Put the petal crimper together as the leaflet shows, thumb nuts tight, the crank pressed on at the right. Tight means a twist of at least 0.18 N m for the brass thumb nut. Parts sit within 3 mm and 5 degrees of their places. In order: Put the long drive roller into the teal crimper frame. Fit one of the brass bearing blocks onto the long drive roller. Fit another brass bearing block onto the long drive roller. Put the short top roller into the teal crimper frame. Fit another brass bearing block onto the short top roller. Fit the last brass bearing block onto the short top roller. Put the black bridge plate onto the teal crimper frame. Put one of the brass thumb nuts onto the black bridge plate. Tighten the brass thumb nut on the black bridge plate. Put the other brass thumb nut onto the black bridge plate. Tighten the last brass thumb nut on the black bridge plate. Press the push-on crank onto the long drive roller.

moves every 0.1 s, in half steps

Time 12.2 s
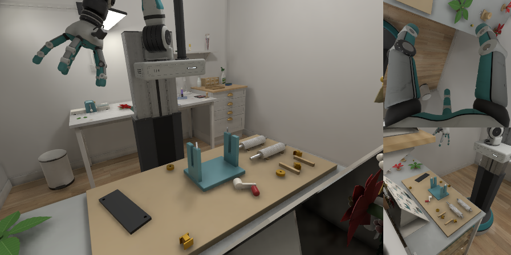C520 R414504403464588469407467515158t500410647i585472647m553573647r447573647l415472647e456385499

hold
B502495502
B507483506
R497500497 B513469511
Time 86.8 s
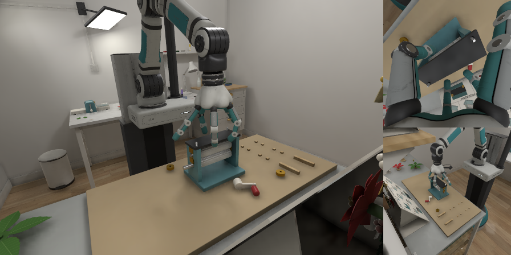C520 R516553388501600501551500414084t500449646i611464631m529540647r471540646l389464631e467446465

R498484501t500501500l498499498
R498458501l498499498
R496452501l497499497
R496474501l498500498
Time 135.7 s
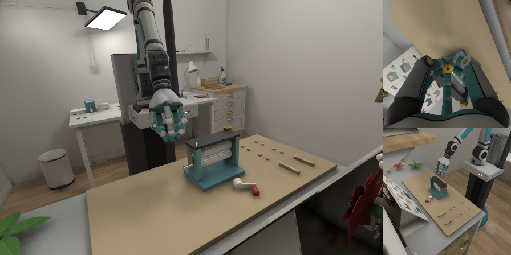C520 R484554391516587453585513552021t500484647i517496647m512516647r489515647l484495646e448438497

R539468463498418541500
R541468461508418541500
R542470459518420540500
R540472459527426538500
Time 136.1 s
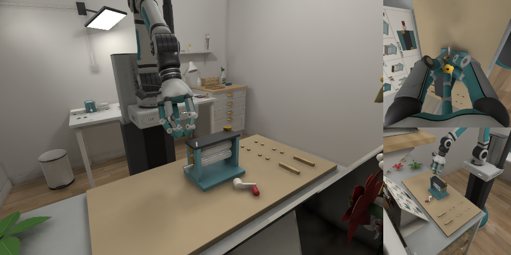C520 R493547383514593467532527591021t500484647i517495647m512516647r489515647l484495646e452438486

R537474462533438531500
R533478467533450523500
R527486476529464516500
R519492484520476509500
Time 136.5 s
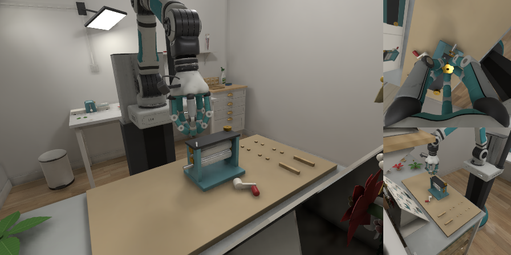C520 R500543376503600494490506599021t500484647i517495647m512516647r489515647l484495646e460444467

R508496492511486505500
R501498496506494502500
hold
R498498499500500500500
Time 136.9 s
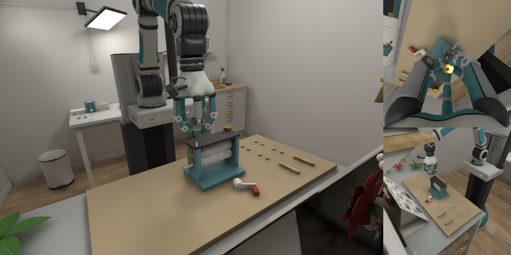C520 R502543375501600500483500599021t500484647i517495647m512516647r489515647l484495646e463446463

hold
hold
R498506501
R498516499
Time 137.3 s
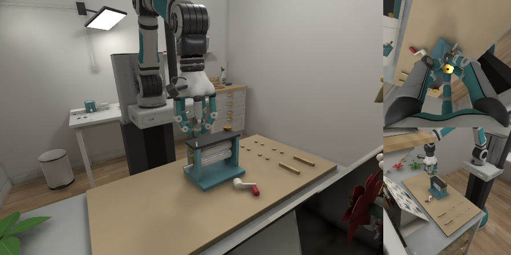C520 R502543375500600500483500599021t500484647i517495647m512516647r489515647l484495646e463446463

R498522499i481503489r515483487l516509489
R498522499
R498520499
R498516499
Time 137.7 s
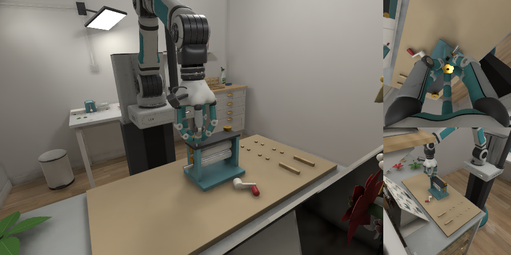C520 R502548375500600500484500599021t500484647i517495647m512516647r489516647l484496646e463447461

R500514500
R499512502
R498506501
Ri481504489m485485488r514482487l516507490
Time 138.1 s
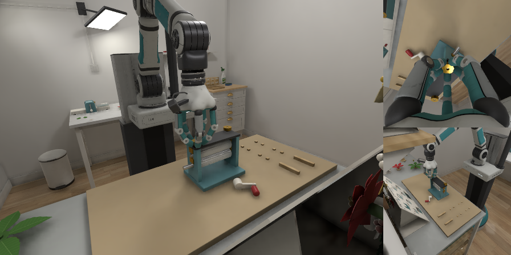C520 R502551374500600500484500599021t500484647i517495647m512516647r489516647l484496646e464447460

hold
hold
R498500501500544500500
R498500501500586500500
R496500501500602500500
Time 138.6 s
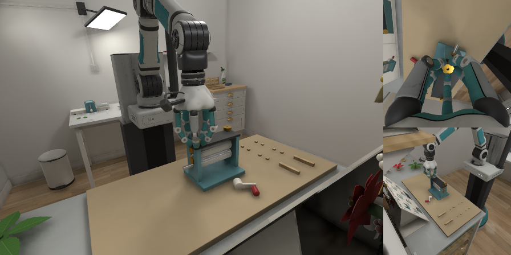C520 R502551374500600500515500599021t500484647i517495647m512516647r489516647l484496646e464447460

R496500501500604500500
R498500501500604500500
R498500501500602500500
R498500501500602500500
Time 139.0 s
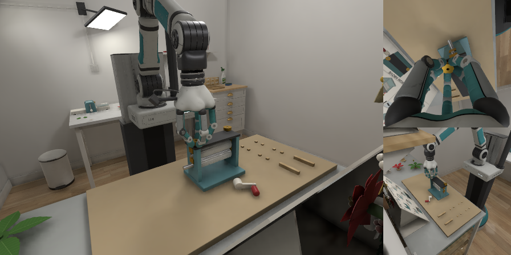C520 R502551375500600500580500560021t500484647i517495647m512517647r490516647l484496646e464447460

R497500503500604500500
R497500503500604500500
R497500503500602500500
R498500501500602500500
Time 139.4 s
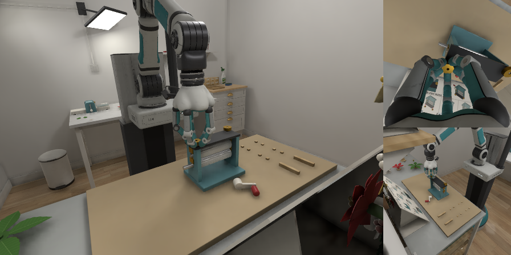C520 R501551375500600500600500496021t500484647i517495647m512516647r490516647l484496646e464447460

R499500502500602500500
R499500502500604500500t501514492i481505489m485484488r513481487
R499502502500604500500
R499502502498602499500
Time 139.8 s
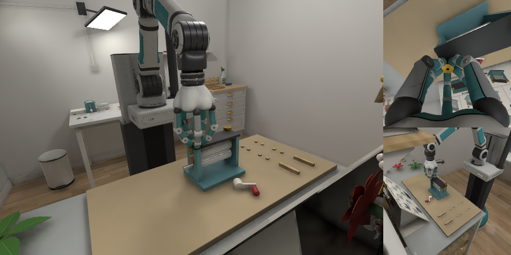C520 R502551375500600500561500421021t500484647i517495647m512516647r489515647l484495646e464447460

R499500502498602499500
R499500502500602500500
R499500502501604498500
R500500500501604498500
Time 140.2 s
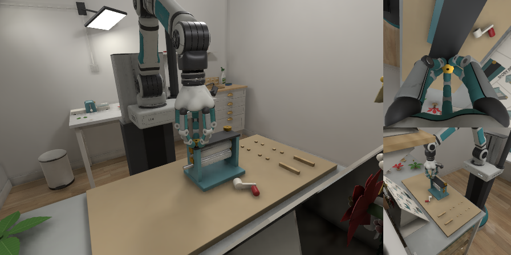C520 R502551375500600500488500401021t500484647i517495647m512516647r489515647l484495646e464447461

R500502500500602500500
R500502500500602500500
R500500500500604500500
R500500500500604500500
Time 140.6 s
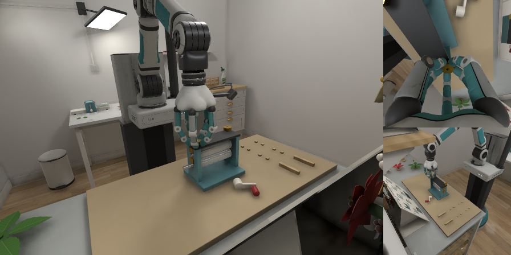C520 R502551375500600500422500438021t500484647i517495647m512516647r489515647l484495646e464447460

R498502499500602500500
R498502499499602498500
R498500499499602498500t501514493l515509491
R498500499500602500500
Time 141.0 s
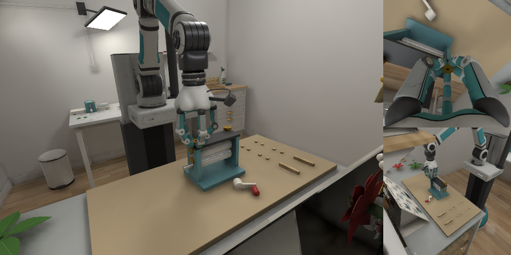C520 R502551375500600499400500510021t500484647i517495647m512516647r489515647l484495646e464447460

R498502499500604500500
R498502499500604500500
R498502499500594500500
R498502499500556500500
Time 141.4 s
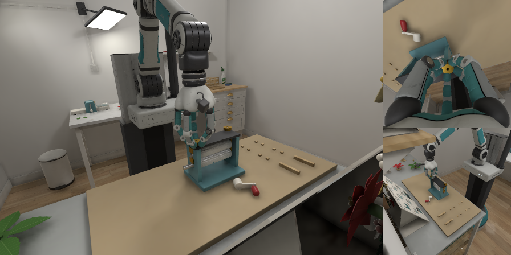C520 R502551375500600500434500575021t500484647i517495647m512517647r489516647l483496646e464447460

hold
hold
R498500501i482505490m486485489r514482487
R497500503500496500500t500506497i491502496m493493496r507491495l507504496
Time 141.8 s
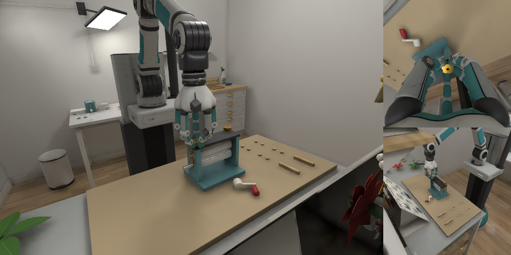C520 R502551375500600500441500580021t500484647i517496647m512517647r489515647l483496646e464447460

R495500503500492500500t500500499i499500500m500499500r500500501l501500500
R495500503500488500500t500499500i501500500m500501500r500501500l499500500
R495500503500478500500m501501500r500501500
R497500503500444500500t500500499i501500499r500501499l499501499
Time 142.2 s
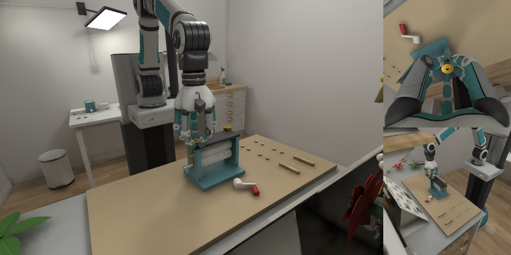C520 R502551375500600500429500571024t500482648i519495647m513518647r488517648l482494647e464447460

R497500503500412500500t500499499i501499499m501501499r500501499l499501499
R497500503500398500500t500495499i505498499m503504499r497504499l495500499
R498498501501396498500t500492499i505496499l494498499
R498498501501396498500t500493499i504497500m502502500l495498500
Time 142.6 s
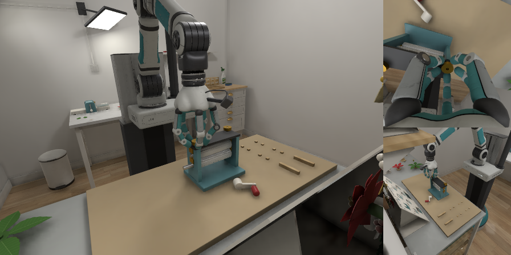C520 R502551375500600500400500503033t500476646i523493646m515521646r485520647l477493646e464447460

R498498501500398500500t500497500i501499501r500501500l499499501
R498498501500398500500t500501500m499498500
R498498499500398500500r501499499
R498498499500398500500m499499500
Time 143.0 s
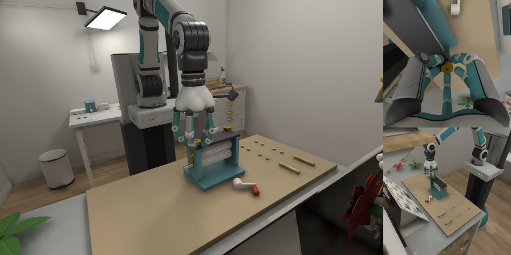C520 R502551375500600500426500432033t500475646i523493647m514520646r486520647l477493647e464447460

R498498501500396500500r500499500
R498498501500396500500
R498498501500398500500
R498500501500398500500
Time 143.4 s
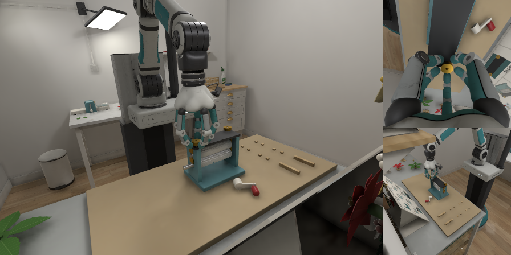C520 R502551375500600500495500400032t500476646i523493647m514520647r486520647l477493647e464447460

R498500501500398500500
R498498499500398500500
R498498499500398500500
R498498501500398500500
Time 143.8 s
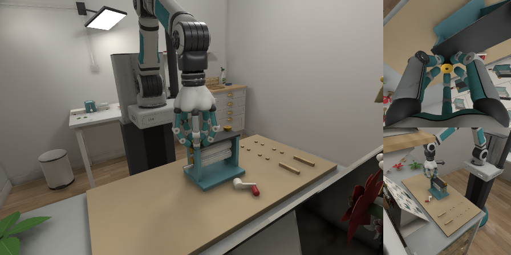C520 R502551375500600500566500425032t500476646i523493647m514520647r486519647l477493647e464447460

R498498501500396500500
R498498501500396500500
R498498501500398500500
R498498501500398500500
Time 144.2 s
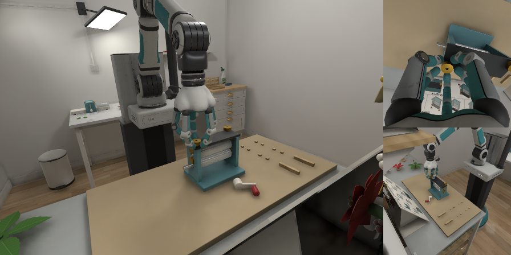C520 R502551375500600500600500494032t500476646i523493647m514520647r486519647l477493647e464447460

R498498501500398500500
R498498501500398500500
R498500501500398500500
R498500501500396500500
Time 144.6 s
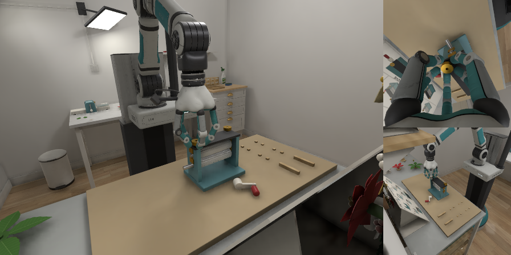C520 R502551375500600500582500558032t500476646i523493647m514520647r486519647l477493647e464447460

R499498502500396500500
R499498502498398499500
R498498501498398499500
R498498501500398500500
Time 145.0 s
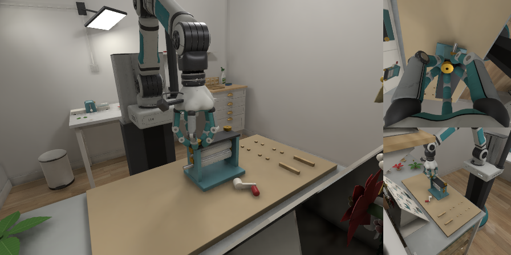C520 R502551375500600500508500600032t500476646i523493647m514520647r486519647l477493647e464447460

R498498499500416500500
R498498499500458500500
R498498501500488500500
hold
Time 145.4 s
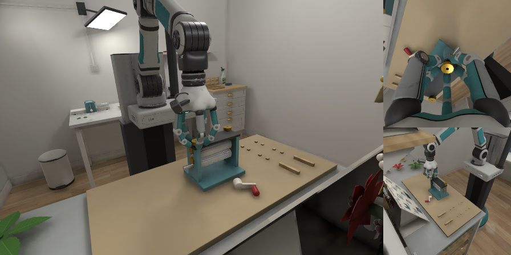C520 R502551375500600500479500598032t500476646i523493647m514520647r486519647l477493647e464447460

hold
R498498501500504500500t500502500i496501499m498498500r502497500l504501500
R498496501500508500500t500504500i494502499m497496500r503496500l505501500
R498496501500512500500t500504500r503496500l505501500
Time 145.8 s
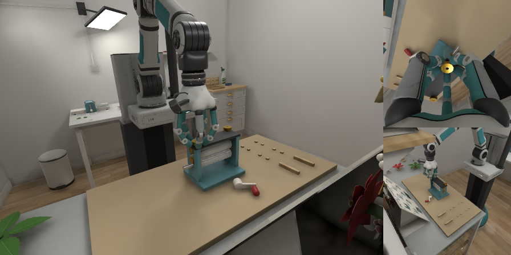C520 R502551375500600500482500598029t500477646i521494647m513518647r487518647l479493647e464447460

R498498501500520500500t500504500i495501500m497496500r504495499l506502499
R498498501500554500500t500504501i500499500m497496500r504495500l501500500
R498498501500588500500t500504500m500500499r501499499l501500499
R498498501500602500500t500503498i494503497m496496497r503496497l507501497
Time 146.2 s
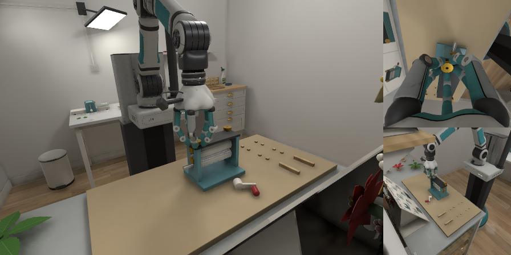C520 R502551375500600500521500598022t500481648i520493647m512516647r489515648l481494648e464447460

R498500501498602499500t500507495i486506493m492491493r507490493l514504493
R498500501498602499500t500512493i481507490m488485490r511484489l520506489
R497498503501604498500t500512493m488485490l520506489
R498498501501604498500i483505490m488486490
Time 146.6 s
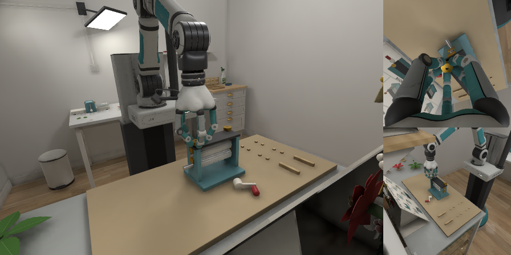C520 R502551375500600500588500547020t500482646i517495646m511514646r490514646l482495647e464447460

R498498501500602500500
R498498501500602500500l519505489
R498498501500604500500
R498498501500604500500
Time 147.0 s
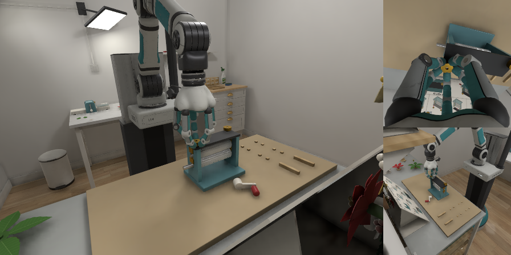C520 R502551375500600499596500471020t500482646i517495646m511514646r490514646l482495647e464447460

R498498501501602498500
R497498503501602498500i483503491m488487491
R497498503500602500500
R497498503500604500500
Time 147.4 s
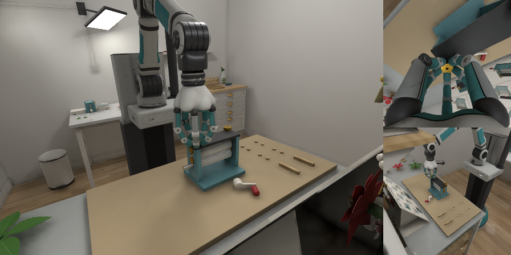C520 R502551375500600500548500413020t500482646i517494646m511514646r490514646l482495647e464447460

R498498501500604500500
R498498501501602498500
R497498503501602498500
R497498503500604500500
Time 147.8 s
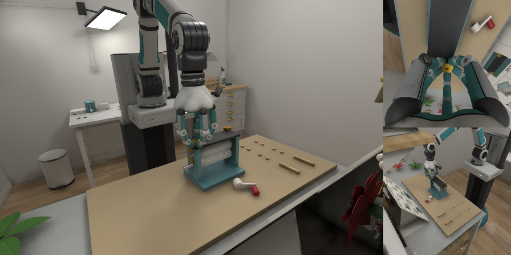C520 R502551375500600500473500404020t500482646i518494646m511514646r490514646l482495647e464447460

R498498501500604500500i482503490m487487490l520505489
R498498501500602500500
R498498501500602500500
R499498502500602500500
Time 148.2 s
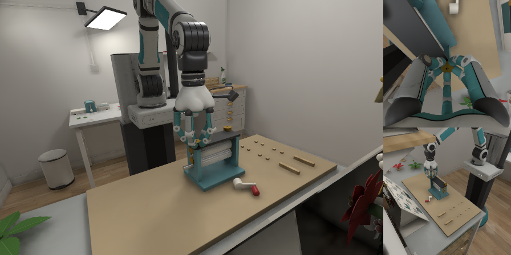C520 R502551375500600500418500442020t500482646i517494646m511514646r490514646l482495647e464447460

R499498502500602500500
R498498501501604498500
R498498501501604498500
R498498501500602500500m486488490r510485490l519505489
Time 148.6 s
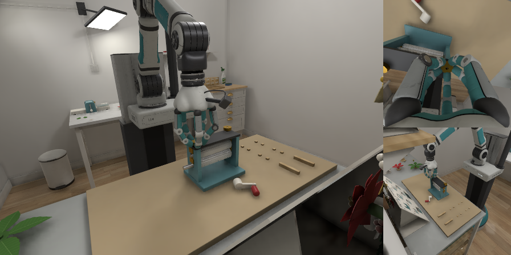C520 R502551375500600500401500516020t500482646i517494646m511514646r490514646l482495647e464447460

R498498501500602500500
R499498502500602500500
R498498501500584500500
R498498501500544500500
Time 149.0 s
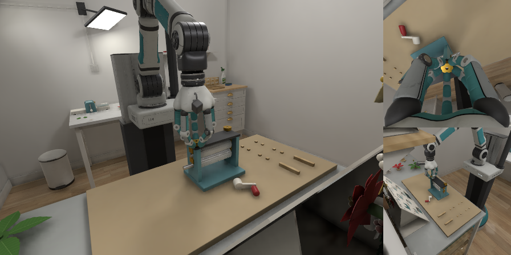C520 R502551375500600500439500579020t500482646i517494646m510515646r489514646l482495647e464447460

hold
hold
R499498502500496500500t500509495i486502492m489490492r509488492l516504491
R499498502498492499500t500503498i494501497m496496497r503495497l506502497
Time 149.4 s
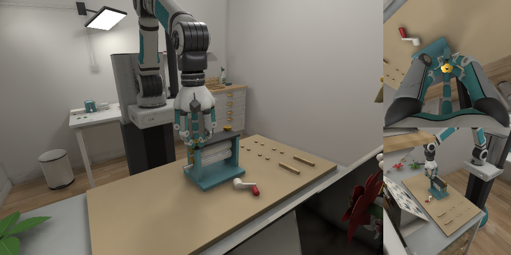C520 R502551375500600500440500580020t500482646i517494646m510515646r489514646l482495647e464447460

R499498502498490499500t500499500i500499500m501500500r500501500l499500500
R499498502500480500500m500501500r500501500
R499498502500446500500i500499500m500501500r500501500l499500500
R498498501500412500500t500499500i500499500m500501500r500501500
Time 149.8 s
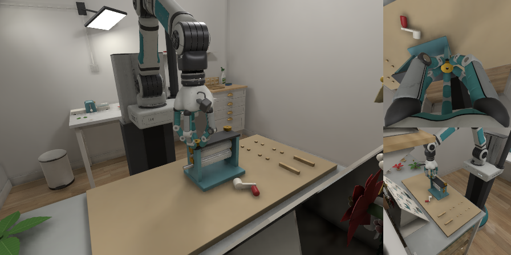C520 R502551375500600500424500565023t500480646i520494647m511516647r488515647l481494647e464447460

R498498501500398500500t500497500i502499500m501502500r499502500l498499500
R498498501500396500500t500497499i502498499m502502499r498503499l497499499
R498498501500398500500i502499499
R498498499500398500500t500500499m501501500r499501500l498500500
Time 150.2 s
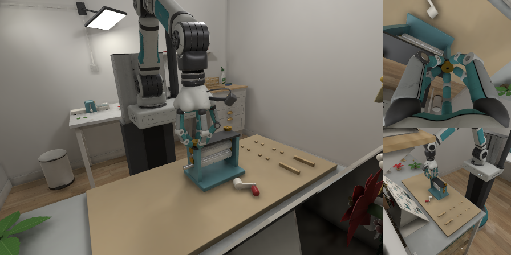C520 R502551375500600500401500484029t500477645i522493646m513518646r486518646l478493646e464447460

R498498499500398500500t500501500i501500500m501501500r499501500l498500500
R498500501500398500500t500500501r499501500l499499500
R498500501500396500500m501501500r500501500
R498498501500396500500t500499501
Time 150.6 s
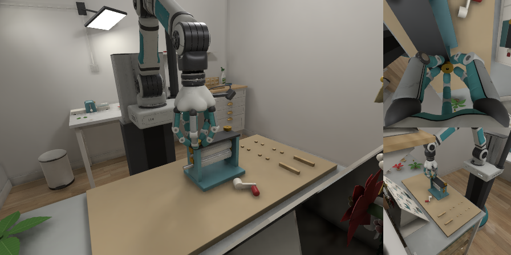C520 R502551375500600500441500419030t500477646i522493646m514519646r486519646l477493646e464447460

R498498501500398500500
R498498501500398500500
R498498501500398500500
R498498499500398500500
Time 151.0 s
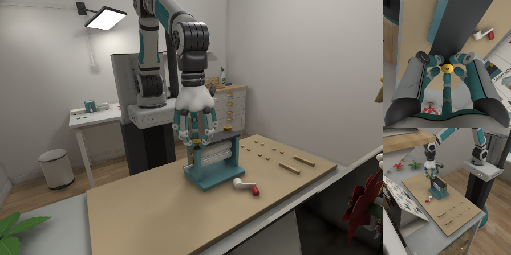C520 R502551375500600500514500401031t500476646i522493646m514520646r486519646l477492646e464447460

R498498499500398500500
R498498501500398500500
R498498501500398500500
R498498501500398500500
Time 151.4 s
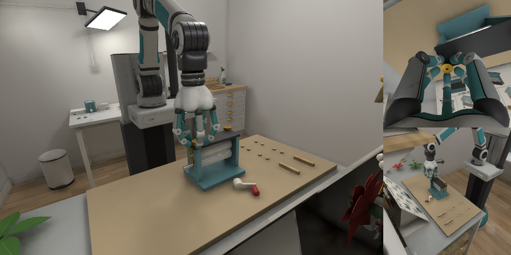C520 R502551375500600500579500439031t500476646i522493646m514520646r486519646l477492646e464447460

R499498502500396500500
R499498502500396500500
R498498501500398500500
R498500501500398500500
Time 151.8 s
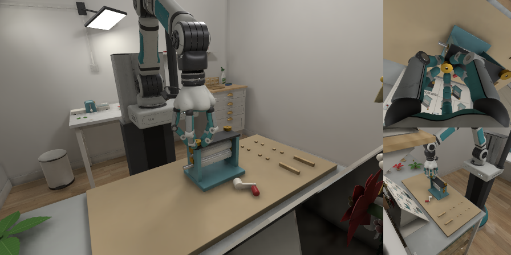C520 R502551375500600500599500513031t500476646i522493646m514520646r486519646l477492646e464447460

R498500501500398500500
R498498501500398500500
R498498501498398499500
R498498501498398499500
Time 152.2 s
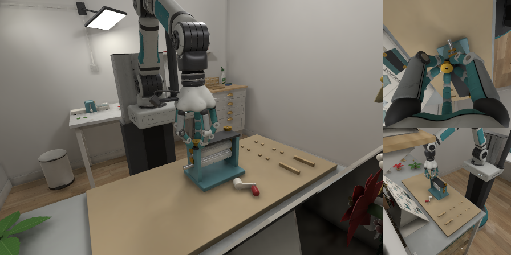C520 R502551375500600500562500578031t500476646i522493646m514520646r486519646l477492646e464447460

R498498501500396500500
R498498499500396500500
R498498499500398500500
R498498501500418500500
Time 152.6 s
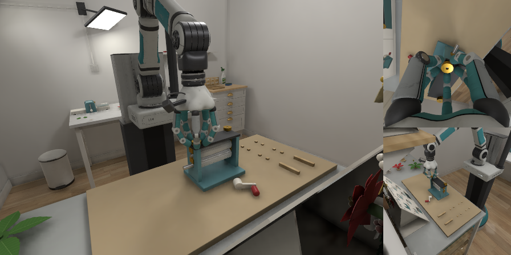C520 R502551375500600500491500600031t500476646i522493646m514520646r486519646l477492646e464447460

R498498501500458500500
hold
hold
R498498501500504500500t500501500m500499500l501500500
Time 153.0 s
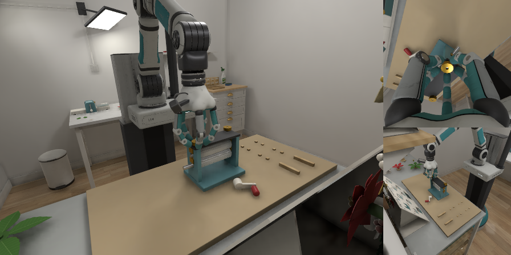C520 R502551375500600500480500598031t500476646i522493646m514520646r486519646l477492646e464447460

R498498501500506500500t500505500i496501500m498497500r502497500l504502500
R498498501498510499500
R498498501498520499500t500505500i496502500m497497500r503497500l504502500
R498498501500554500500t500505500i496502500m497496500r503496500l505501500
